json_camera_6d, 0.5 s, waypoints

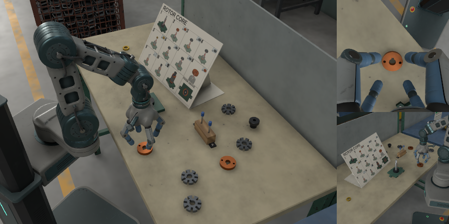R -89 90 1323, 0 74 67, -44 -60 67, 71, tips 0 -45 157, 46 0 157, 0 46 157, -46 0 157. Base. Camera 1024, 0 -74 -67
{"arm": {"position": [-0.089, 0.090, 1.323], "rotation": [-0.900, 0.292, -0.323, -0.435, -0.604, 0.667], "gripper": 0.071, "thumb": [0.000, -0.045, 0.157], "index": [0.046, 0.000, 0.157], "middle": [0.000, 0.046, 0.157], "ring": [-0.046, 0.000, 0.157]}, "base": [0.000, 0.000, 0.000]}

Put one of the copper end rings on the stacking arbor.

{"arm": {"position": [-0.088, 0.094, 1.327], "rotation": [-0.900, 0.295, -0.322, -0.437, -0.603, 0.668], "gripper": 0.072, "thumb": [0.000, -0.045, 0.157], "index": [0.046, 0.000, 0.158], "middle": [0.000, 0.046, 0.158], "ring": [-0.046, 0.000, 0.158]}, "base": [0.000, 0.000, 0.000]}
